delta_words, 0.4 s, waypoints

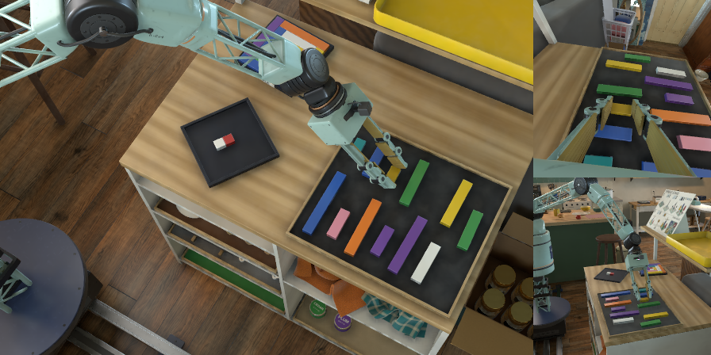R 181 1471 745, 59 73 -35, -51 0 -86, 48. Base. Camera 2293, -7 89 45, 100 8 0

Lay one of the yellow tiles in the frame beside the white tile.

R left 5 up 20 away 1 close 6 B500500500
